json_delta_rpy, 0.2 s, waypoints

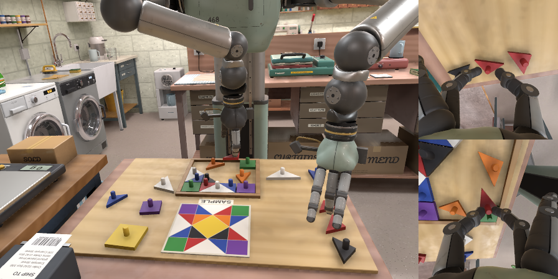R 288 19 872, -11 -2 -99, -96 -25 11, 9, tips 0 -14 145, 23 94 136, 0 13 147, -23 94 136. L 552 256 865, 10 -4 -99, -94 32 -11, 23, tips 0 21 145, 23 -102 129, 0 -19 146, -23 -102 129. Base. Camera 1147 122 1243, -91 -19 -36, -18 98 -6

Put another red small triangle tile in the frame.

{"right": {"position": {"x": 0.4, "y": 0.0, "z": -0.8}, "rotation": {"roll": 0.2, "pitch": 0.0, "yaw": 0.0}, "grip": 0.00, "thumb": {"thumb_x": 0.0, "thumb_y": 3.3, "thumb_z": -1.0}, "index": {"index_x": 0.0, "index_y": 4.5, "index_z": -4.1}, "middle": {"middle_x": 0.0, "middle_y": -4.8, "middle_z": -1.4}, "ring": {"ring_x": 0.0, "ring_y": 4.3, "ring_z": -4.3}}, "left": {"position": {"x": 7.5, "y": 12.8, "z": -4.2}, "rotation": {"roll": 0.5, "pitch": -0.1, "yaw": 1.1}, "thumb": {"thumb_x": 0.0, "thumb_y": 0.2, "thumb_z": 0.0}, "index": {"index_x": 0.0, "index_y": 0.0, "index_z": -0.2}, "middle": {"middle_x": 0.0, "middle_y": -0.1, "middle_z": 0.0}, "ring": {"ring_x": 0.0, "ring_y": -0.1, "ring_z": -0.1}}, "base": {"forward": 0.3, "left": -0.1, "turn_left": 0.0}}
